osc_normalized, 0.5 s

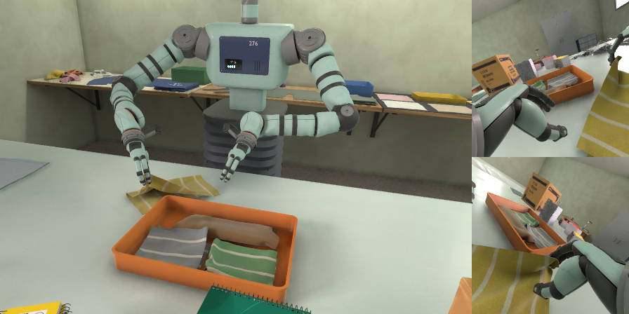R 535 -170 77, 11 31 -94, 88 41 24, 40, tips 13 13 104, 18 66 105, 3 66 105. L 442 34 76, 32 -38 -86, -94 -25 -24, 39, tips 13 -14 105, 18 -66 105, 3 -66 106. Base. Camera 1253 263 470, -90 -22 -37, -25 97 3

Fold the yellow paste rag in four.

[0.045, -0.019, -0.042, -0.011, 0.018, 0.073, 0.01, 0.000, 0.000, 0.000, 0.000, 0.000, 0.000, 0.000, 0.000, 0.000, 0.000, 0.000, 0.000, 0.000, 0.000, 0.000, 0.02, 0.000, 0.000, 0.000, 0.000, 0.000, 0.000, 0.000, 0.000, 0.000, 0.000, 0.000, 0.000]
